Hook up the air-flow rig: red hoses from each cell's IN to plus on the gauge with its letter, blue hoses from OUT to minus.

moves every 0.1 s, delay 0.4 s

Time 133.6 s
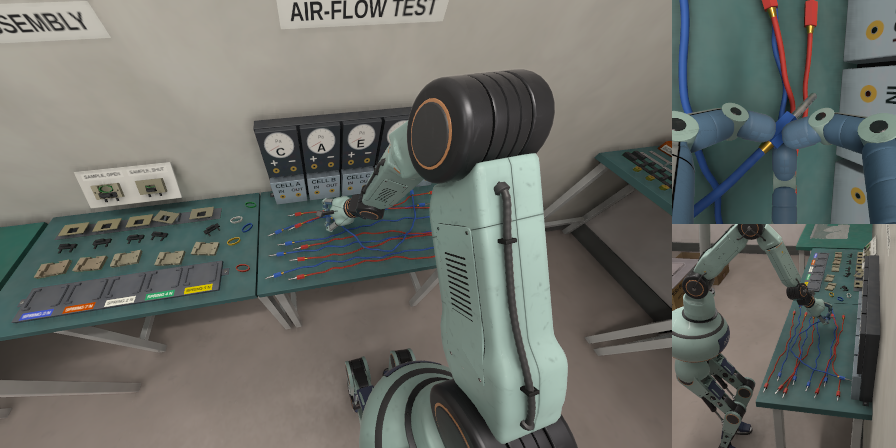C554 R496654379454577545530465589008t500485633i507503630m488507633e536532310 E490554

R536503512500518499500
R535508517500517499500m508491492
R534511523500517500500t500507495i499500500m509491491
R529514530500517500500i498499500m510490490
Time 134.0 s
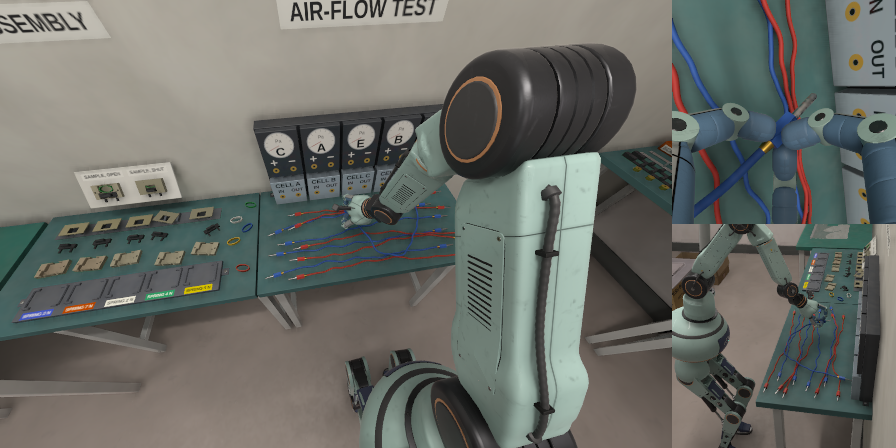C554 R514649378466577555552467579008t500485633i506503630m488507633e541525304 E490554

R523514534501515500500t500508495
R512513535503510500500
R503510533504506501500
R498507526503503501500
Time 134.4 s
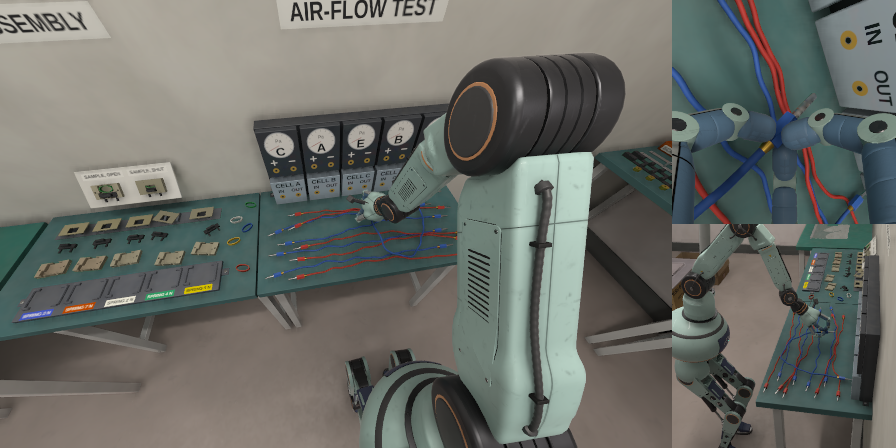C554 R529653387481577561571467563008t500485633i506503630m488507633e544527307 E490554

R496505519502501500500
R497502510t500507495i500501502m509490491
R499501503501500500500t500506495i501501502m508492492
hold
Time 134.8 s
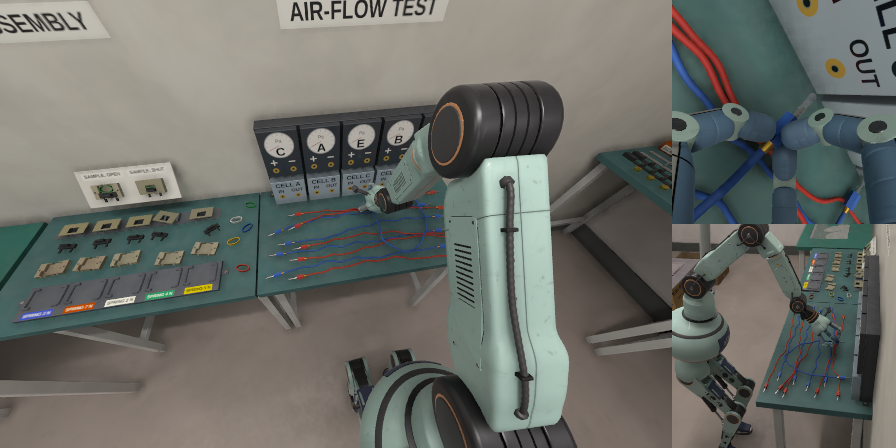C554 R534658401488574566579467552008t500485633i506503630m488507633e544536315 E490554

R500500500t500506496m508491492
hold
hold
hold
